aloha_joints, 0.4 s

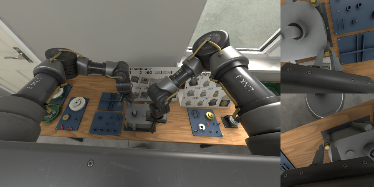R joints 91 -2 -130 120 -54 -18 -149, 333 -73 116, 0 0 -100, 9 100 0, 21. L joints 79 15 -106 98 -73 -13 147, 462 109 115, 0 0 -100, 43 90 0, 21. Torso joints 874. Base. Head 3 56. Camera 121 4 750, 56 3 -83, 5 -100 0
[1.383, 0.261, -1.852, 1.708, -1.267, -0.225, 2.563, 0.19, 1.586, -0.032, -2.267, 2.102, -0.942, -0.320, -2.594, 0.19, 0.874, 0.000, 0.000, 0.000, 0.051, 0.979]

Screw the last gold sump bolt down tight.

[1.387, 0.262, -1.857, 1.709, -1.262, -0.222, 2.506, 0.00, 1.585, -0.030, -2.261, 2.102, -0.948, -0.318, -2.533, 0.00, 0.874, 0.000, 0.000, 0.000, 0.050, 0.978]
